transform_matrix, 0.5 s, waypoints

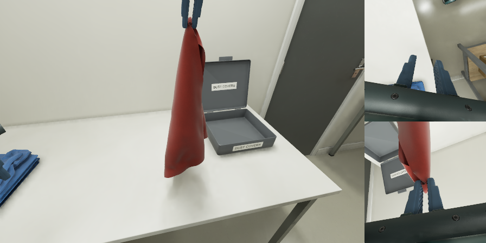R 524 -118 1370, 63 -7 -77, 15 99 3, 10. L 343 273 1150, -1 0 -100, -87 50 1, 32. Base. Head -11 34. Camera 116 -18 1389, 81 -16 -57, -20 -98 0
right matrix: -0.762 0.155 0.629 0.524 0.140 0.987 -0.073 -0.118 -0.633 0.032 -0.774 1.370; gripper: 0.010
left matrix: -0.500 -0.866 -0.008 0.343 -0.866 0.500 -0.002 0.273 0.005 0.006 -1.000 1.150; gripper: 0.032
base: 0.000 0.000 0.000
head: -0.201 0.601

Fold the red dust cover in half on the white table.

right matrix: -0.707 0.375 0.600 0.516 0.400 0.911 -0.097 -0.107 -0.583 0.171 -0.794 1.373; gripper: 0.006
left matrix: -0.500 -0.866 -0.008 0.344 -0.866 0.500 -0.002 0.273 0.005 0.006 -1.000 1.150
head: -0.203 0.604
